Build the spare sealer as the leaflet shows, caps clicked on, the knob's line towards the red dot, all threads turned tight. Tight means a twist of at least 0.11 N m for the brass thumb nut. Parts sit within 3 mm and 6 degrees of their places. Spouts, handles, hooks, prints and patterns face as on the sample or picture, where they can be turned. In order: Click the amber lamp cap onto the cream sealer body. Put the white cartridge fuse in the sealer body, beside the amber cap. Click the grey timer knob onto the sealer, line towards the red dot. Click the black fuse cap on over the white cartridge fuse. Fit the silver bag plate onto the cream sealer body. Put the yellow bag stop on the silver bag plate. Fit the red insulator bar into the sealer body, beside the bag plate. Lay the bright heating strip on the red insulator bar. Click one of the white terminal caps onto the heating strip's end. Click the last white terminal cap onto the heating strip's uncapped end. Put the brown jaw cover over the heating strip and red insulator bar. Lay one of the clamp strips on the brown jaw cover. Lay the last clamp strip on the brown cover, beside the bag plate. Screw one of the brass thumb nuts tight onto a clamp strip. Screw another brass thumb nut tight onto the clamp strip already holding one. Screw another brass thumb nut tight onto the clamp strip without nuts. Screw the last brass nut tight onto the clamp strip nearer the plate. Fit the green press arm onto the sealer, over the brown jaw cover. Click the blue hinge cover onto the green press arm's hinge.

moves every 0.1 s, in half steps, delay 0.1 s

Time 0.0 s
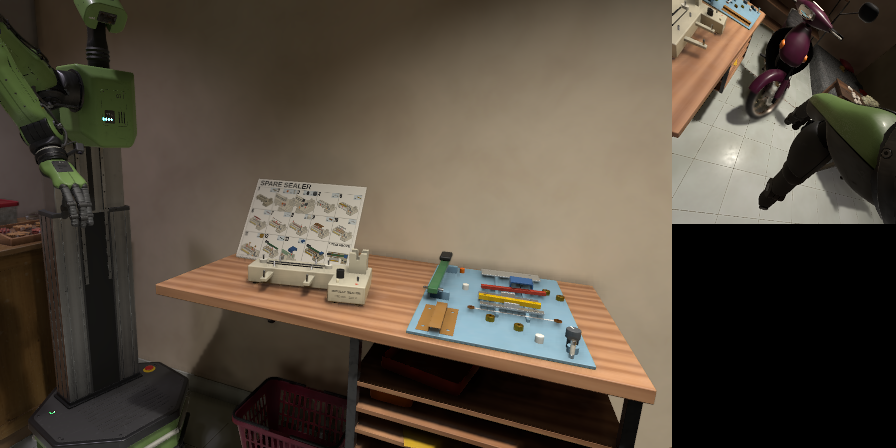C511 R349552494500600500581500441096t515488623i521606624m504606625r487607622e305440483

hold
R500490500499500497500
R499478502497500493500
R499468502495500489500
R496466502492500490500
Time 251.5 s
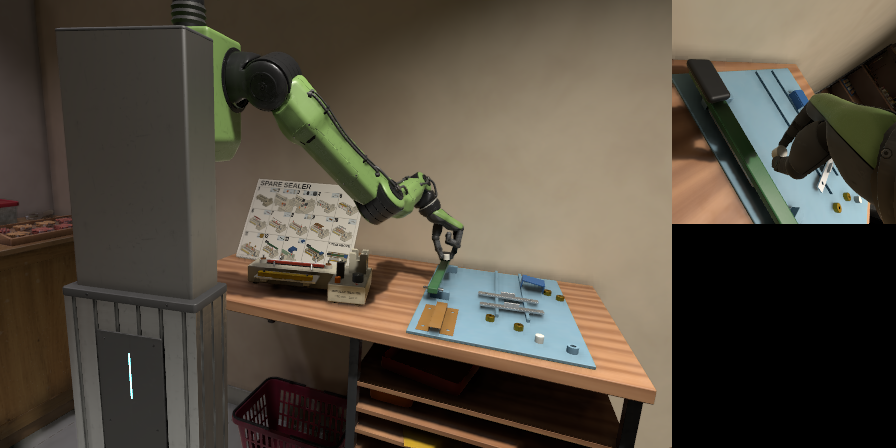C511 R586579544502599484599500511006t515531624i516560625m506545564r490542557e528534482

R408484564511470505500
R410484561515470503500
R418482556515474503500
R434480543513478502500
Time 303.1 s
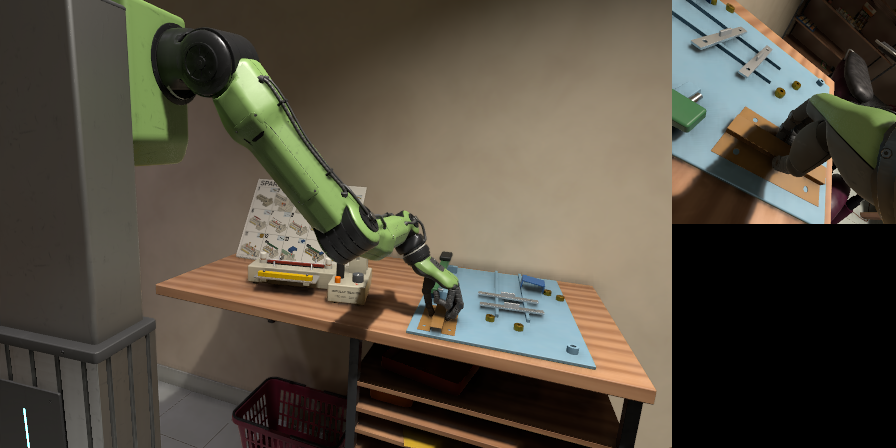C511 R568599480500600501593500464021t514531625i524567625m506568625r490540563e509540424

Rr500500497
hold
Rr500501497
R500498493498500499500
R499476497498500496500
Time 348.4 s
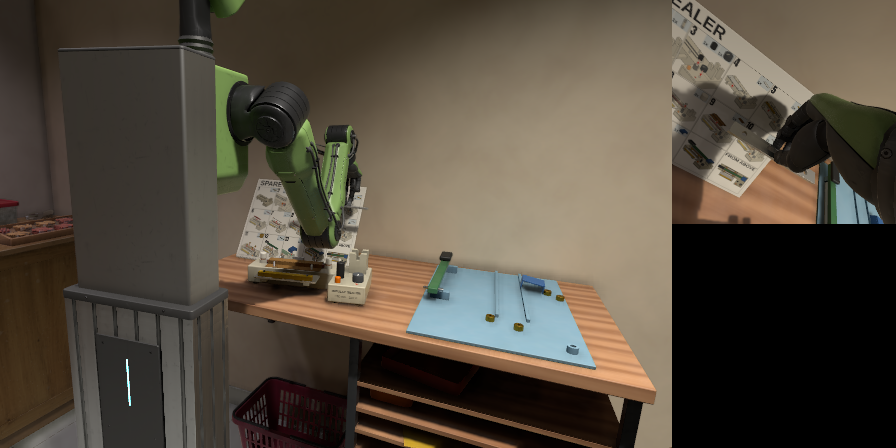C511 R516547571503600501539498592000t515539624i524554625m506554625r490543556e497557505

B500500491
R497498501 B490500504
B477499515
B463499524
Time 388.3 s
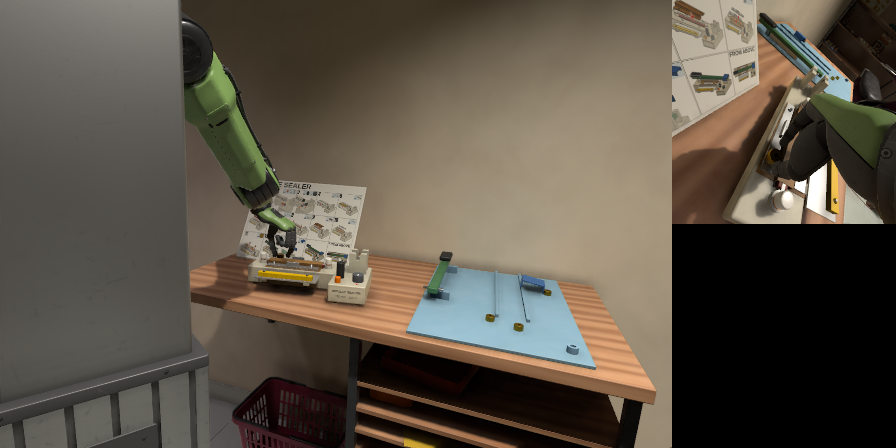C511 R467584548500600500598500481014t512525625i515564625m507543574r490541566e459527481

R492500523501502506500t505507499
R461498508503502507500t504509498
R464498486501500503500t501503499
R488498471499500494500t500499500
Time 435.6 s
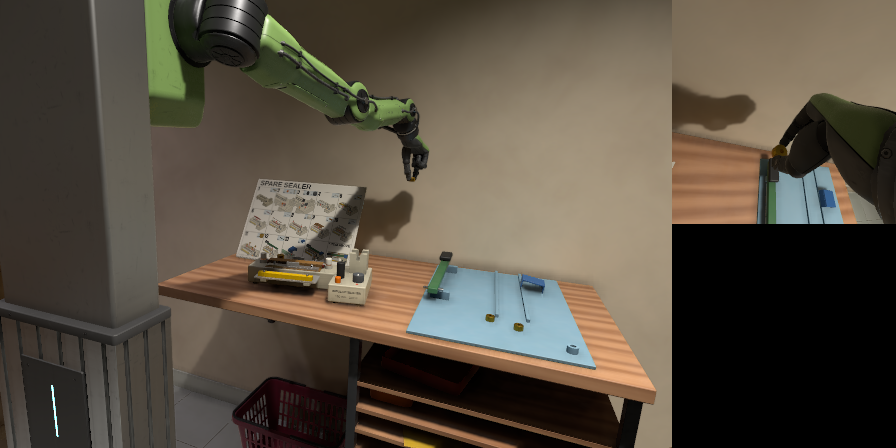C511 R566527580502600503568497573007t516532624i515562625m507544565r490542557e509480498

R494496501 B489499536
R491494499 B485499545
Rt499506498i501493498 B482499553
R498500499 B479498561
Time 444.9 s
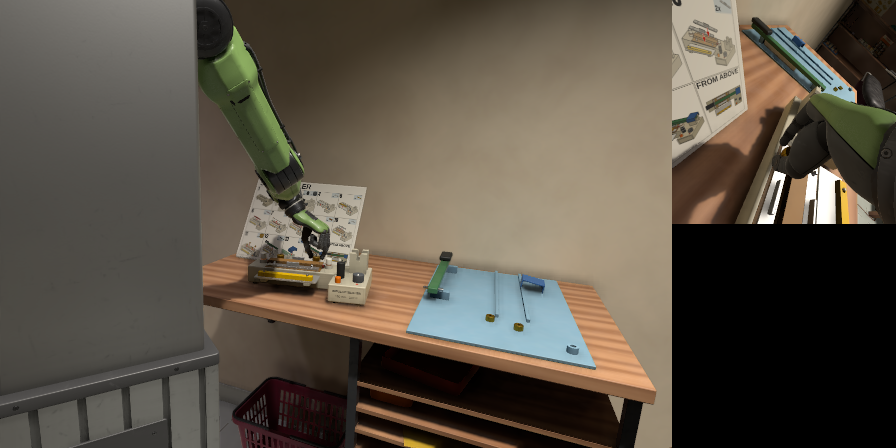C511 R491585547501600500598499481007t516533623i516566626m507544565r490542557e472517480

R491500463499500494500m500499505r500499505
R486500467498500496500i499495499
R512500479499500494500i500495498m500500502
R544500491497500493500t498498500i499495498m500500501
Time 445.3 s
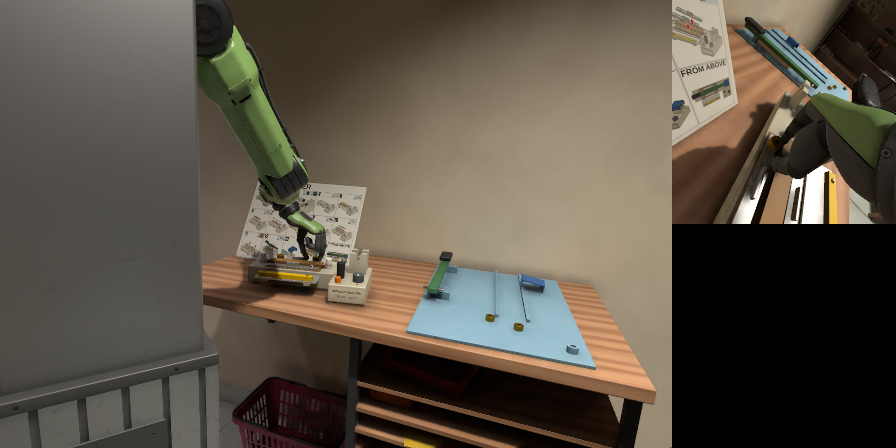C511 R490584541504600500598496481011t517530624i516568626m507543570r490541562e475521475

R536500507497502498500i499498499
R513498523499502504500
R511500534501500506500t501505500i500501501
R516500534501500506500t504506500i500502501
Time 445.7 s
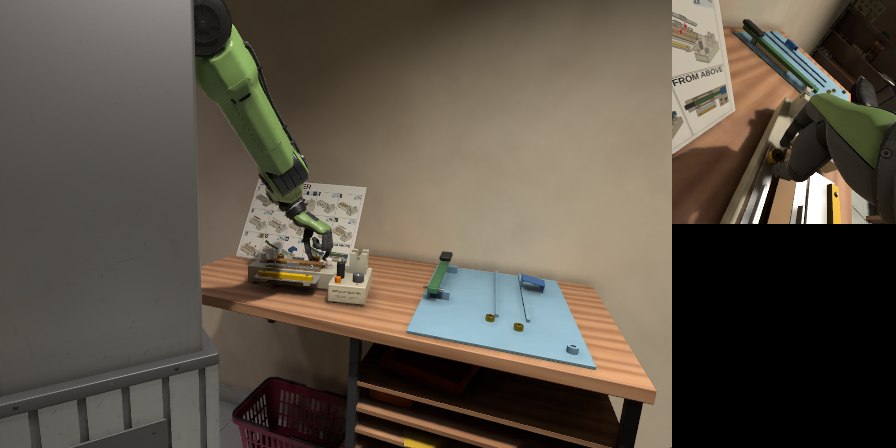C511 R495585543505600499598495481015t511524625i515564625m507543570r490541562e475519477

R491498525501500506500t505508499
R460498507503500507500t504510498
R464498486502500501500t502503499m499500501r500499501
R488498471501500496500t500499500m499500502r500499502
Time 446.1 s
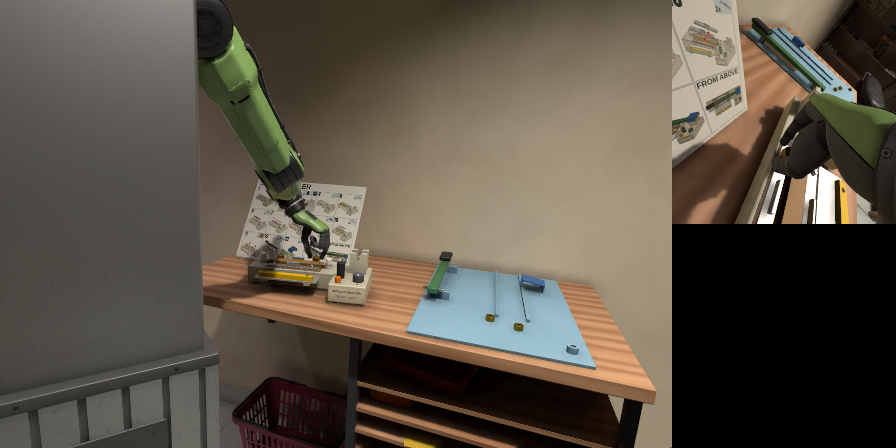C511 R491585547501600500598499481009t516531624i515567626m507543570r490541562e472517480

R493500464499500494500
R486500467498500496500i499495499m500501502
R512500479499500494500i500494499
R544500491497502493500t499499500
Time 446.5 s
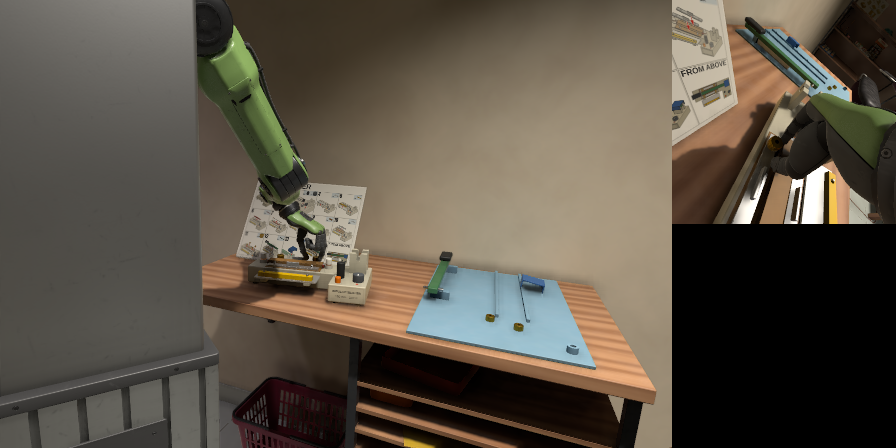C511 R490584541504600500598496481011t518529624i515568626m506543572r490540564e474521475

R539500509t496499500
R514500526499500504500i500500499
R510500535501500506500t500505500i500501500
R515500536501500506500t504506500
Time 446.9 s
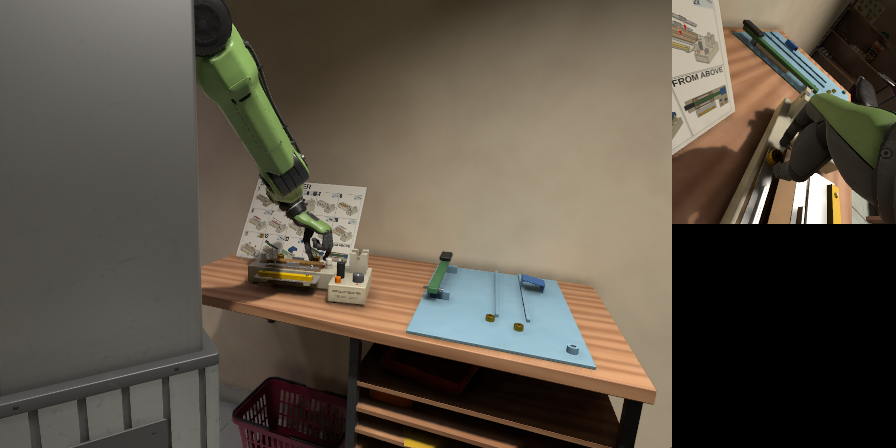C511 R495585543505600499598495481015t510524625i515564625m506544573r490540564e475519477

R489500524501500506500t505508499
R460500507503500507500t504509498
R464498486502500501500t502503499r500500501
R489498469501500496500t501499500
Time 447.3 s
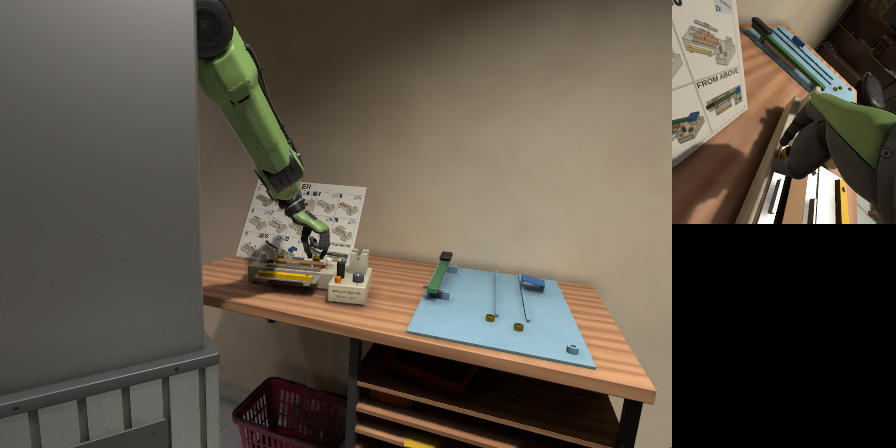C511 R491585547501600500598499481009t515531624i515566626m506544573r490540564e472517480

R492500461499500494500t500498501m500500501r500500501
R484500466498500496500
R512498479499500494500i499495499
R543500492497500493500i499495499
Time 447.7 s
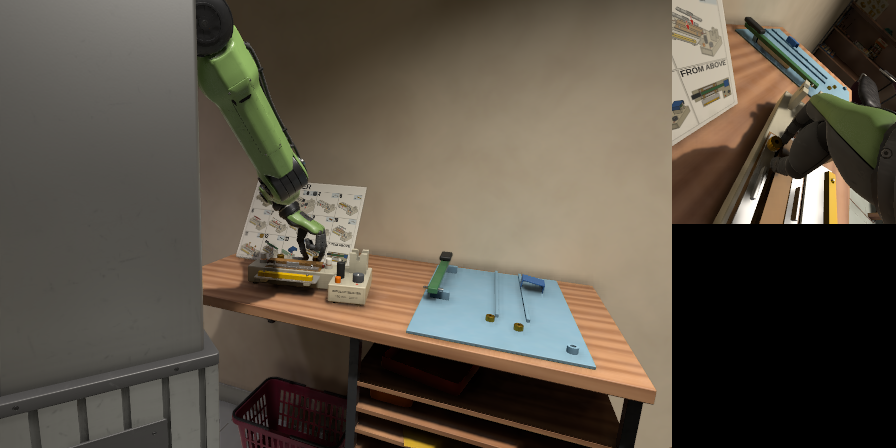C511 R490584541504600500598496481012t518529625i516568626m506544574r490540565e474521475

R538500511t496500499
R514500526499500504500i500501500
R511500534501502506500t500504499i500501500
R516500534501502506500t504506499
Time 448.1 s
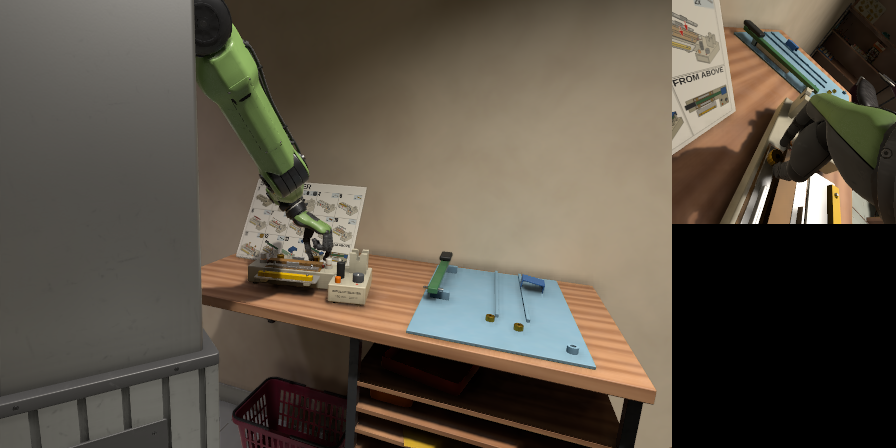C511 R495585543505600499598495481016t510524624i515565625m506544574r490540565e475519477

R489498524501500506500t505508499
R460498507503500507500t504510499
R464498486502500501500t502503500
R488498471501500496500t501499500r500500501
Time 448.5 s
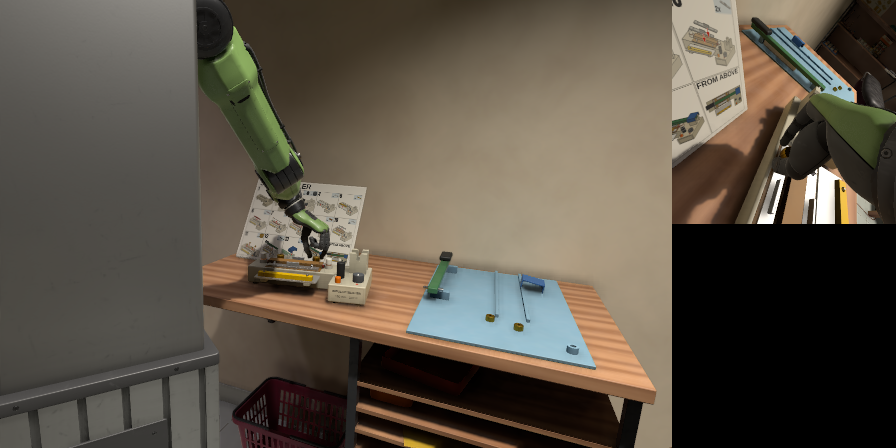C511 R491585547501600500598499481009t515531624i515566625m506544574r490540565e472517480

R491502463499500494500t500498501
R484500466
R513500477499500494500i500495499
R544500491496500492500t499499500i500495499
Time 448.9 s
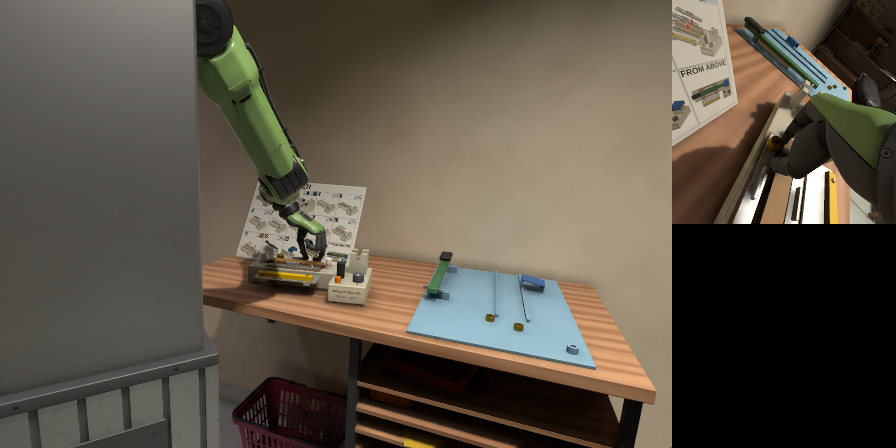C511 R489584541504600500598496481012t517529625i515568626m506544574r490540566e474521475

R538500511497500498500
R514498526499500504500t496500499i499500500
R511500534501500506500t500505499i500501500
R516500534501500506500t503506499
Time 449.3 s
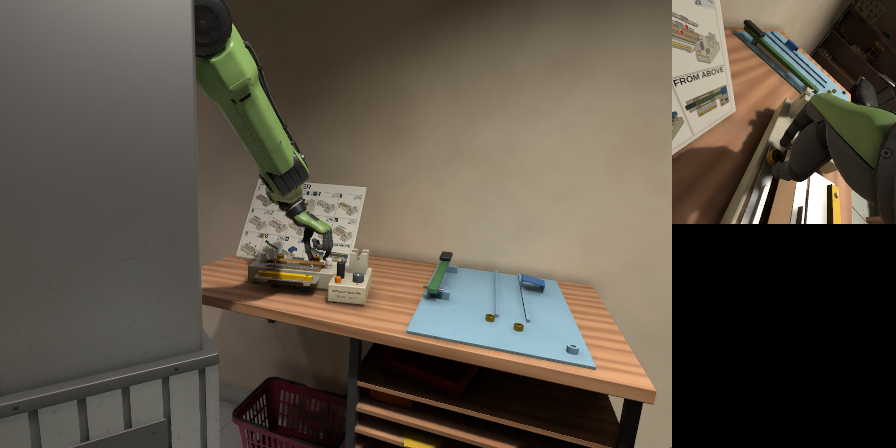C511 R495585543505600498598495481016t511523625i515564625m506544574r490540566e475519477

R489500524503502507500t504508499
R460498507t504510498
R462498485502500501500t502503499
R488498471501498496500t500499500
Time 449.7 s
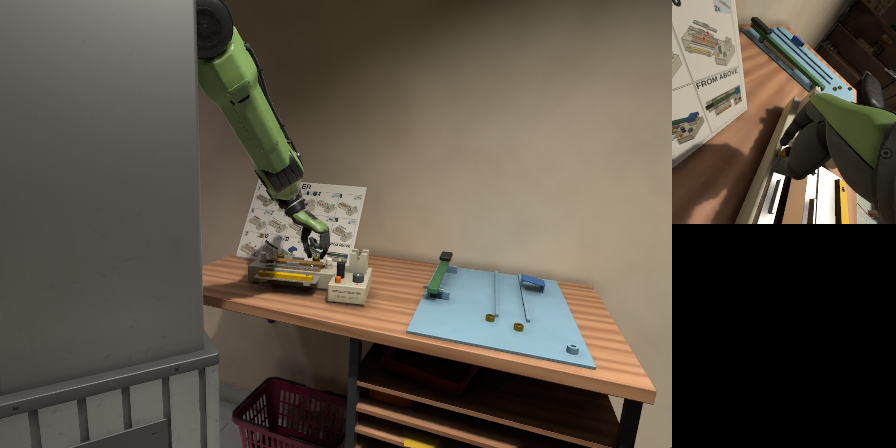C511 R491585547501600500598499480009t515531623i516566625m506544574r490540566e472517480

R494502462499500494500
R487500465498500496500i499495499
R512498479499500494500t500499501i499494500
R543500492497500493500i499497499
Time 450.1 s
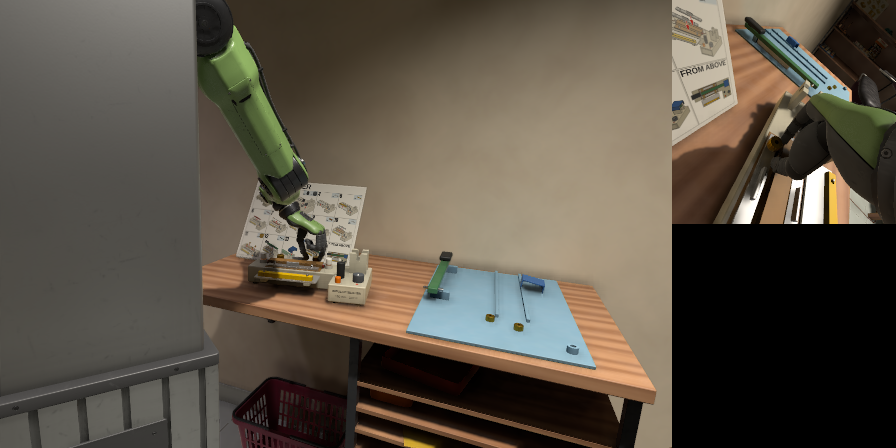C511 R490584541504600500598496481011t518529624i515567625m506544574r490540566e475521475

R538500511t497506499i501495499m500500499r500500499
R514500526499500504500t497501500i500501500m500499500r499500500
R511500534501502506500r499500500
R516500534501502506500t505505499m500500501r500500501
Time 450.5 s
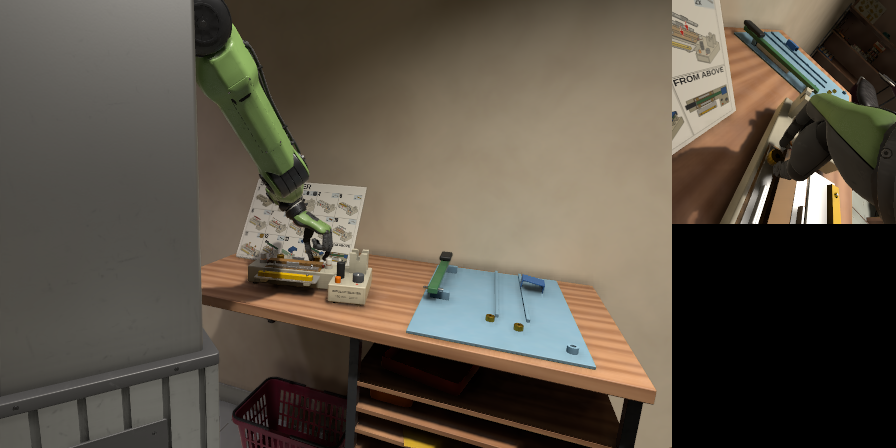C511 R495585543505600499598495481014t510525625i515564625m506543574r490540566e475519476

R492500523501500506500t507507499r501500500
R460500507503500507500t505509498
R462498485502500501500t502503500
R488496471501500496500t500499500
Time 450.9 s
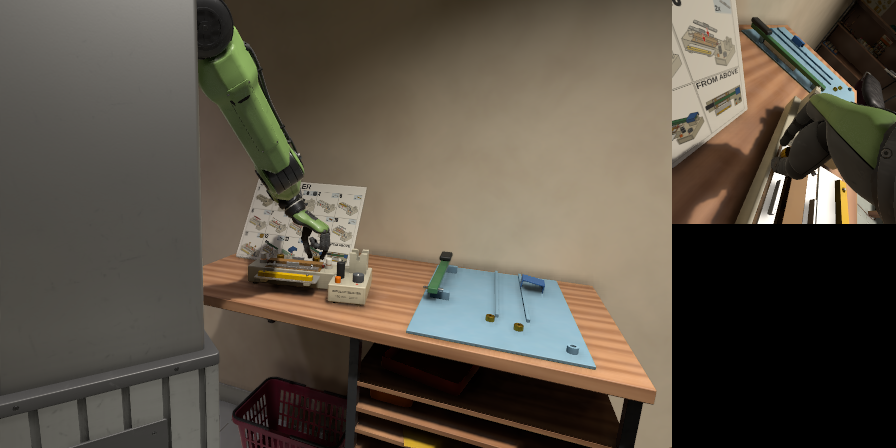C511 R491585547501600500598499481010t516530624i515566626m506544575r490540566e472517480

R493500464499500494500t499498500
R483500467499500497500t499498500i500495499
R497500479499500497500i500494499
R518500490498500496500
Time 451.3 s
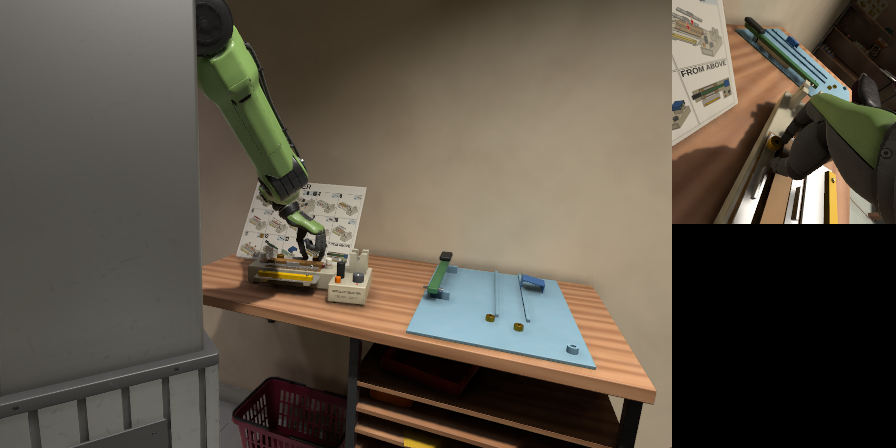C511 R489584541504600500598496481013t517529624i516569626m506544575r490540566e474521475

R519500493t498500500i499494498
Ri499498499
Rt498500501i499501500
Rt496501500i499503501
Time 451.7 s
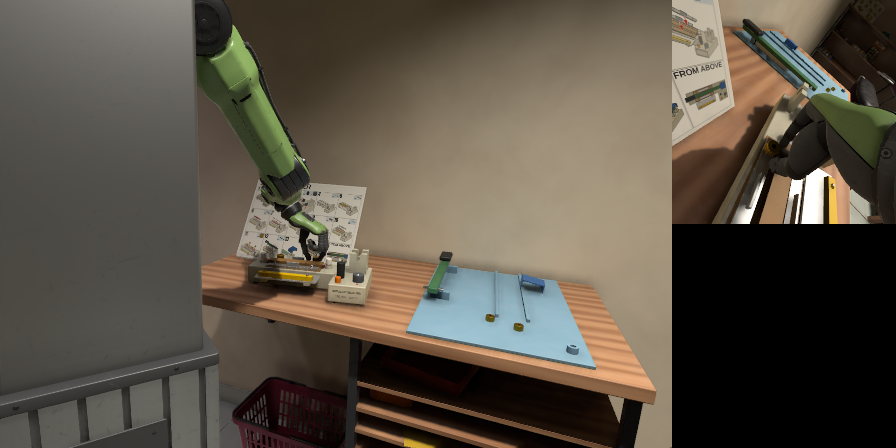C511 R492585541506600499598494481010t518528624i515562624m506544575r490540566e476521474

R504498498498500499500t495501500
R518498495498500496500
R529498495t495501499i500501500
R521500509498500499500t494502499i500501500
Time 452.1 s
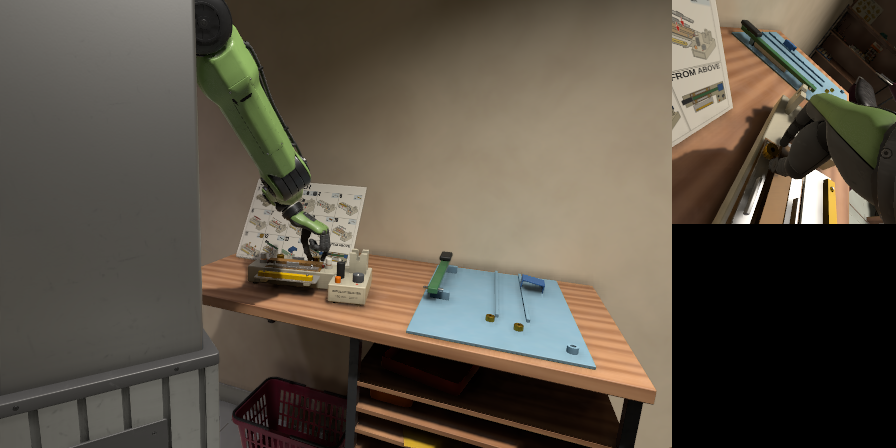C511 R494584540507600499598493481013t517526625i515564625m506544575r490540566e476520474

R506500523499500504500
R510500533501500506500t497507499
R516500534501500506500t502507499
R491498525501500506500t505509499
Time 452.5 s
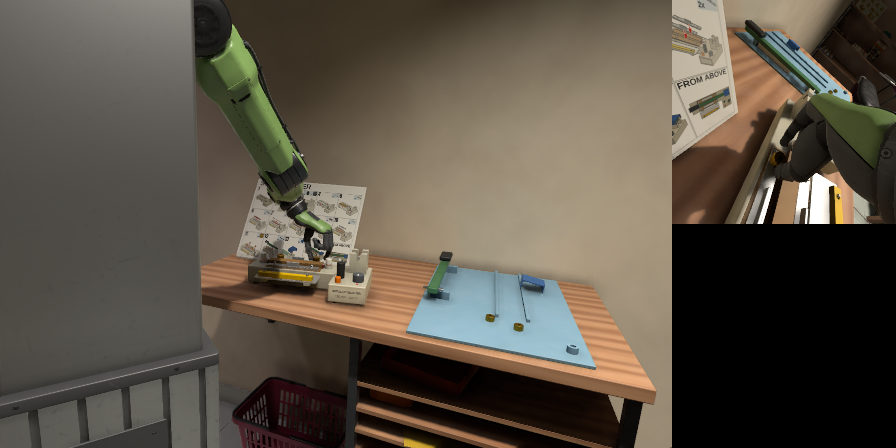C511 R495585545504600499598496481017t506522625i515565625m506544575r490540566e475518478

R463500509501500506500t507512498
R467500488502500501500t505508499
R490498472501500496500t503499500
R492500461499500494500t502496501
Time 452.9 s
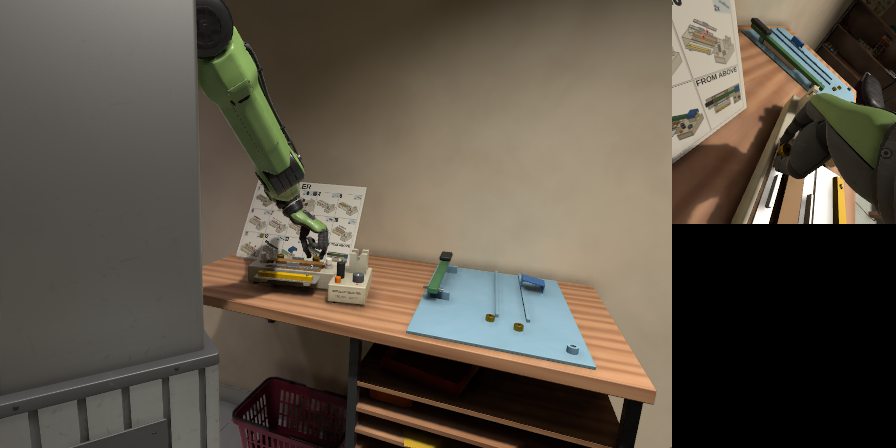C511 R491584546502600500598498481008t514533623i515569626m506544575r490540566e472518479

R485500464498500496500i500496499
R513500480499500494500i500496499
R545500494497500493500
R538500511498502496500t495499500i500499500
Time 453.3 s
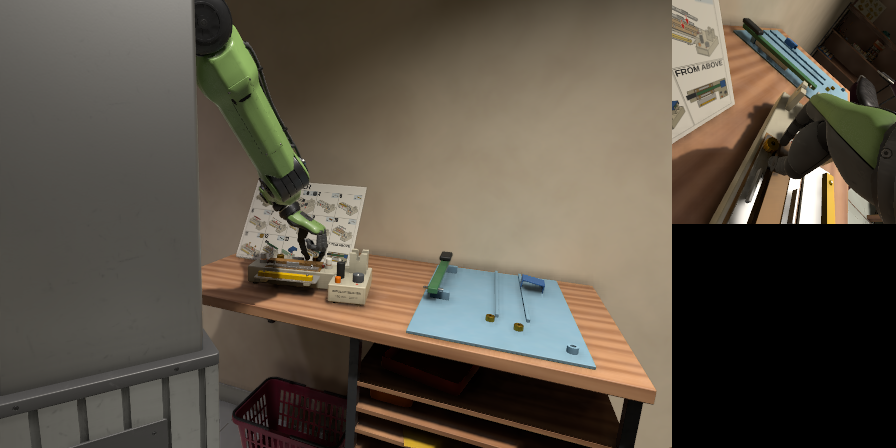C511 R492584540506600499598494481011t519528624i515565625m506544575r490540566e475521474

R514498526499502504500t495500500i500501500
R511500534501500506500t498505499
R516500534501500506500t503505499
R491500525501500506500t505508499
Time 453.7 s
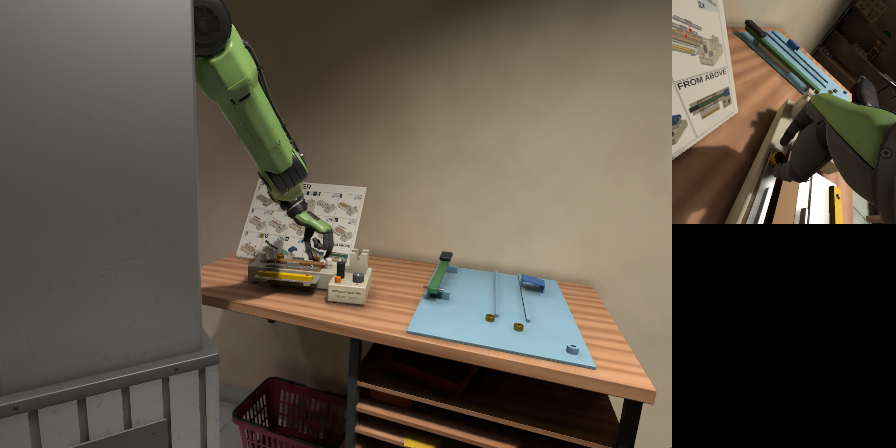C511 R495584545504600499598496481018t509522625i515565625m506544575r490540566e474518478

R461500508503500507500t506510499
R464500486502500501500
R488498471501500496500t501500500
R493498464499500494500i499497500
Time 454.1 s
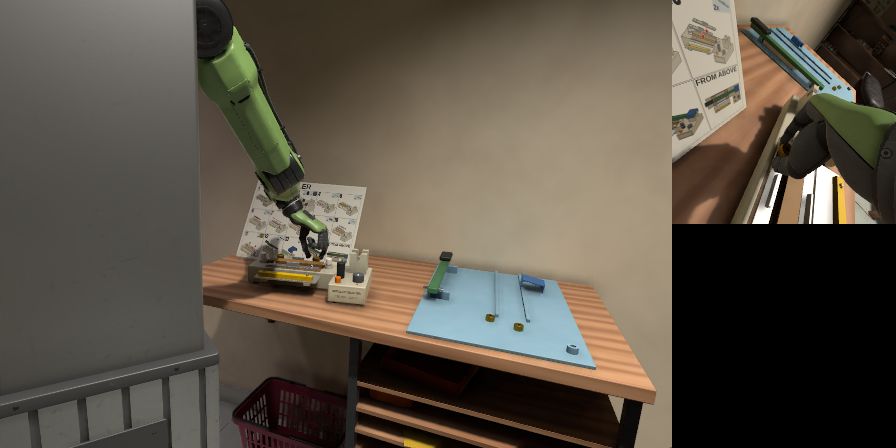C511 R491584545502600500598498481011t515531624i516569626m506544575r490540566e472518479

R486498467499500494500t500498501i500495500
R514500478499500494500i500495500
R545502494497500493500t497498500
R540504512t498499500i500500499
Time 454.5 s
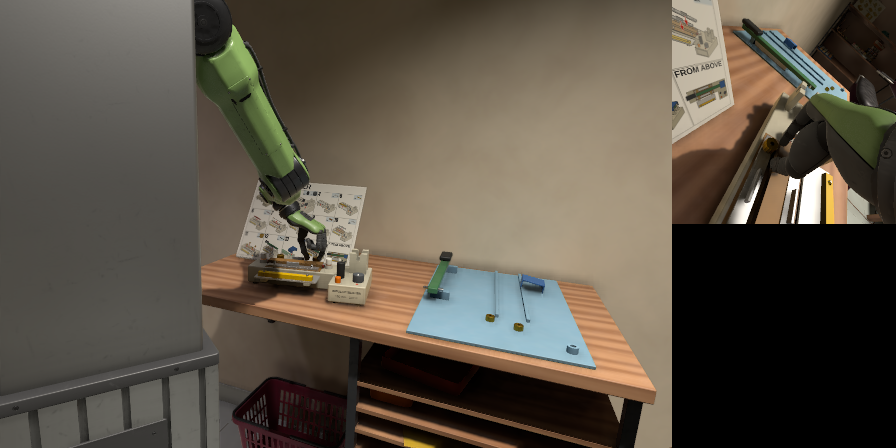C511 R492584540506600499598494481011t516528625i515565626m506544575r490540566e475521474

R516504527499500504500i500501500
R511504534501500506500
R516502534501500506500t507502500
R492500523501502506500t508506500
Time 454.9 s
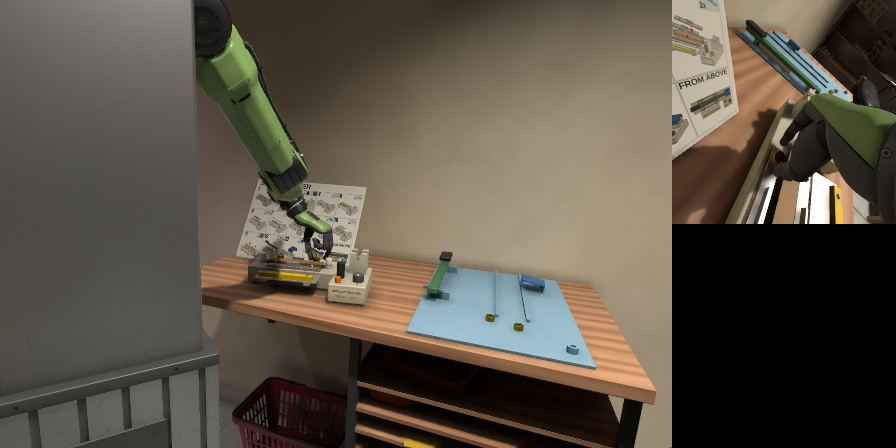C511 R495585545504600499598496481017t510522625i515565626m506544575r490540566e474518478

R461498508501500506500t506508499
R464498486502500501500t502503500
R489498469501500496500t499500500
R492500461499500494500
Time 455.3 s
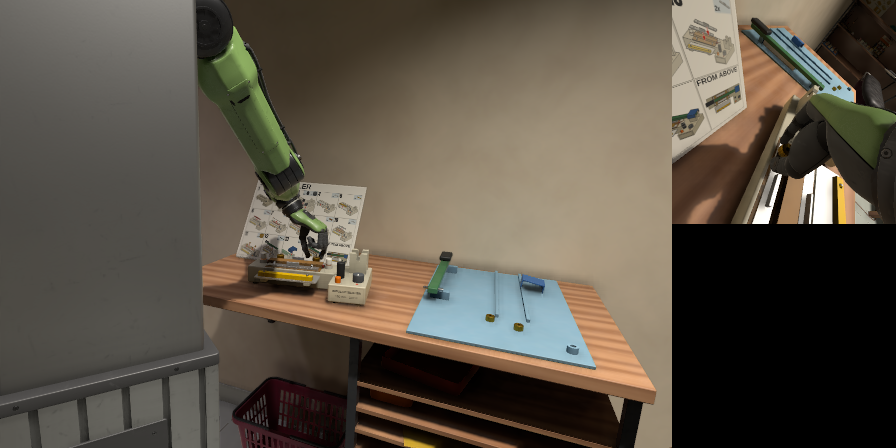C511 R491584546502600500598498481012t517529625i516569626m506544575r490540566e472518479

R487500465501500496500i499495499
R513498480499500494500i500495499
R545500494496500492500t497499500i500497499
R540500512497500498500t494500500i500500499
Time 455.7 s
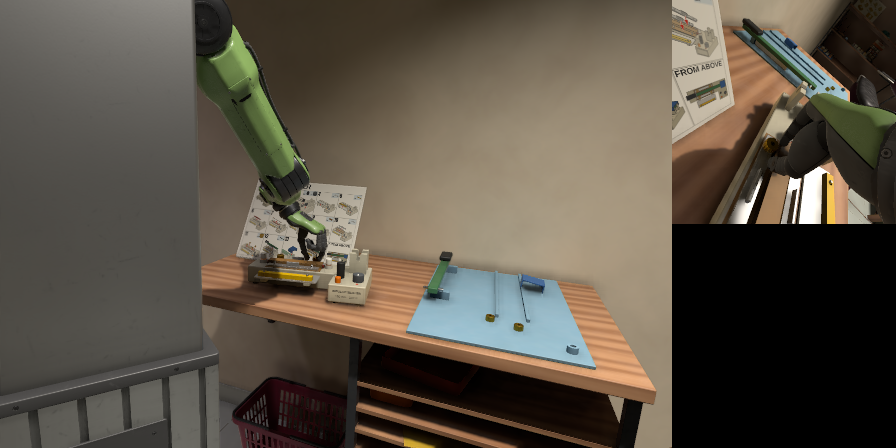C511 R492584540506600499598494481011t519528625i515564626m506544575r490540566e476521474

R514500526499500504500t495501499i500501500
R511500534501502506500
R516500534501502506500t503506499
R491500525501500506500t506508499
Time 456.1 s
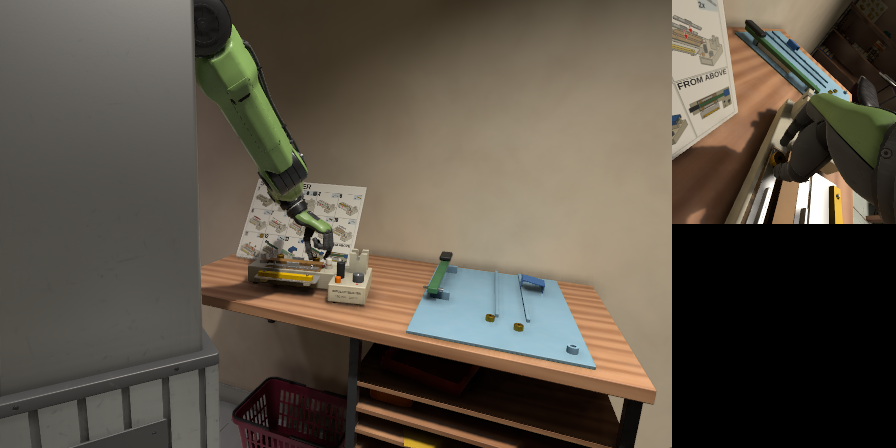C511 R495584545504600498598496481018t509522625i515565625m506544575r490540566e474518478

R461500508503500507500t506511499
R464500486502500501500t503505499
R488498471501500496500t501500500
R492500461499500494500t500497501
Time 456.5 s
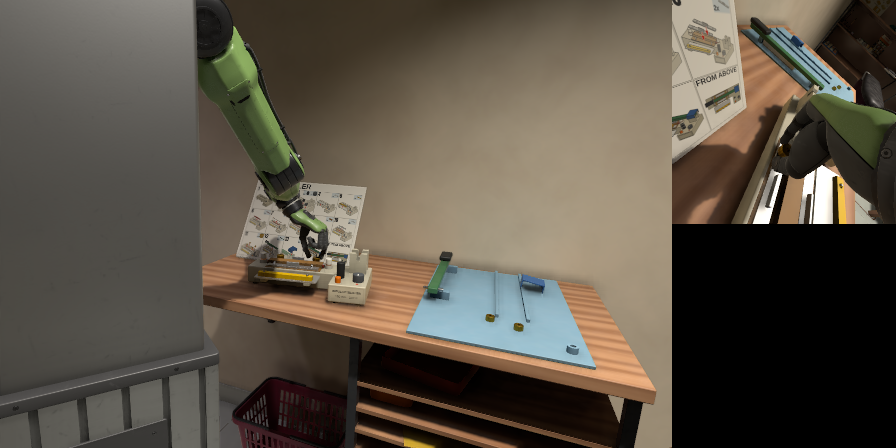C511 R491584546502600500598498480010t515531624i515569626m506544575r490540566e472518479

R487498465501500496500i500495499
R513498480499500494500
R545500494497500493500t497499500
R538502511497500498500t495500499i499500500
